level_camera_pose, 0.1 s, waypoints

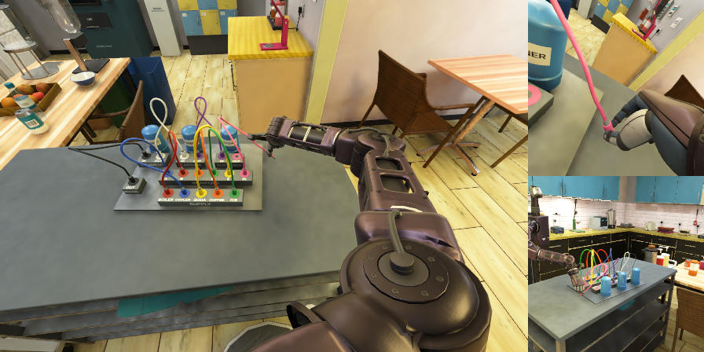R 24 535 584, -11 99 1, 16 1 99, 2, tips 14 28 104, 13 49 106, 5 38 53, -9 36 47, -19 35 43. Base. Head -36 49. Camera 584, 0 75 66, 100 0 0
R506634396489599501516501599002t500500500i500500500m500500500r500500500l500500500 B500500500 E500500

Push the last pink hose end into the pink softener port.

R502627396468595504513500599000t501513496i502487495 E497499
